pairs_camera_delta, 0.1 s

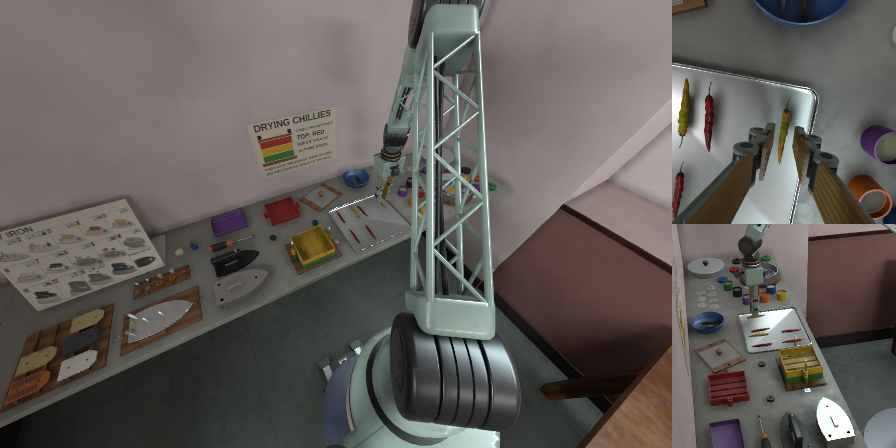R 240 -142 1170, 0 66 75, 87 -37 33, 28. Base. Head -28 49. Camera 839, 0 -66 -75

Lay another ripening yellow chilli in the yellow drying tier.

position x=-1 y=+10 z=+11 rotation rx=-0.1 ry=+0.3 rz=+0.4 | base forward=+0 left=+0 turn_left=+0.0 | head pan=+0.1 tilt=-0.1
